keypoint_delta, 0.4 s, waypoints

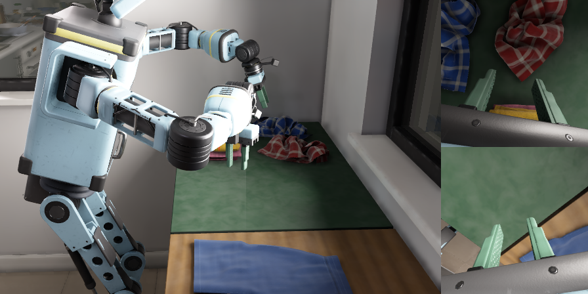R 48 572 1269, -1 100 0, 89 1 -46, 35. L 171 539 1768, 34 94 -4, -19 3 -98, 52. Base. Camera 1533, 0 38 93, 100 0 0

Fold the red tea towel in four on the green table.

R500500500 L508517498463506499495506473 B500500500
